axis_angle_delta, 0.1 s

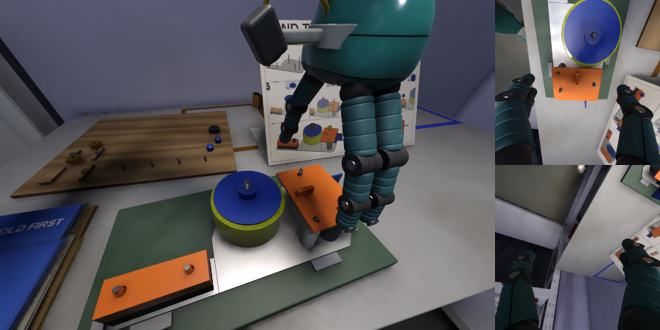R 344 -250 275, 32 -12 -94, 35 94 0, 126, tips 0 -75 146, 12 74 147, -12 74 147. L 352 43 134, 0 0 -100, 72 69 0, 125, tips 0 71 147, 12 -71 148, -12 -72 147. Base. Head 28 40. Camera 183 40 255, 68 36 -64, 47 -88 0

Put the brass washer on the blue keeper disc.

left gripper: 12.6; thumb: 0.0 0.4 -0.2; index: 0.0 -0.3 -0.1; middle: 0.0 -0.3 -0.1
base: 0.0 0.0 0.0
head: 0.0 -0.1
